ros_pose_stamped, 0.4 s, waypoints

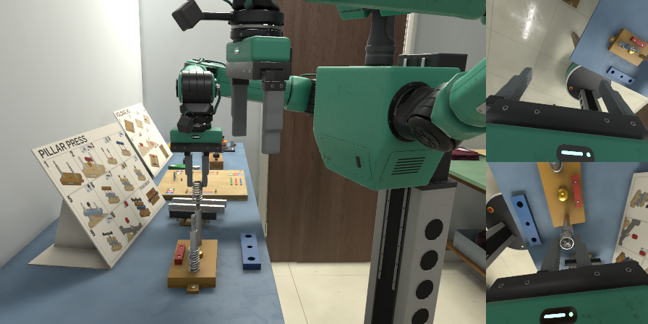R 547 39 185, 0 -2 -100, 96 -27 0, 22. L 539 375 348, 0 0 -100, 0 -100 0, 110. Base. Camera 707 829 431, -31 -92 -24, -95 32 2
right_pose: {position: {x: 0.5467, y: 0.0387, z: 0.1847}, orientation: {x: 0.797, y: 0.603, z: -0.006, w: 0.006}}
right_gripper: {position: 0.0222}
left_pose: {position: {x: 0.5387, y: 0.3750, z: 0.3479}, orientation: {x: 1.000, y: 0.000, z: -0.001, w: 0.001}}
left_gripper: {position: 0.1100}
base: {forward: 0.0000, left: 0.0000, turn_left: 0.000}

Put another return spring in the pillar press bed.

right_pose: {position: {x: 0.5464, y: 0.0391, z: 0.1698}, orientation: {x: 0.798, y: 0.603, z: -0.006, w: 0.005}}
right_gripper: {position: 0.0000}
left_pose: {position: {x: 0.5386, y: 0.3751, z: 0.3479}, orientation: {x: 1.000, y: 0.000, z: 0.000, w: 0.001}}
